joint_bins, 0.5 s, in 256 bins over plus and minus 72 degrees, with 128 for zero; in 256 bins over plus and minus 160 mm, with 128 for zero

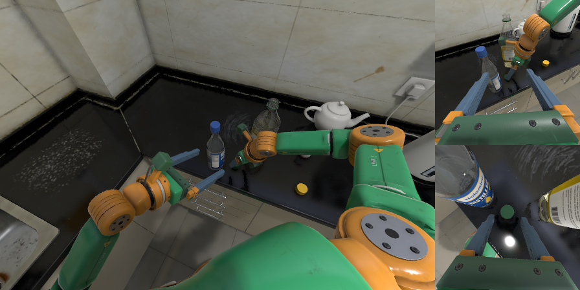R joints 67 63 -99 105 -129 50 57, 403 -243 857, 38 3 -93, 3 -100 -2, 57. L joints 23 19 -42 128 -138 63 -4, 345 -96 1033, 36 -83 -43, -92 -40 -1, 80. Torso joints 853. Camera 122 -31 1414, 56 -24 -80, -39 -92 0

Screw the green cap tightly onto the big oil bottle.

120 115 128 107 127 118 126 181 128 128 128 128 128 128 128 255 128
